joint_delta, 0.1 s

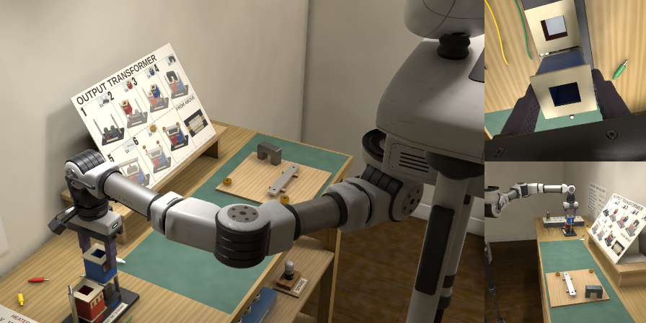R joints -67 96 90 77 84 91 80, 770 290 145, 0 1 -100, 100 0 0, 56. Torso joints 660. Base. Camera 16 1046 1016, 40 -75 -52, -88 -47 0

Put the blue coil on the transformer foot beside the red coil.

R498490509506508489497488 B500500500
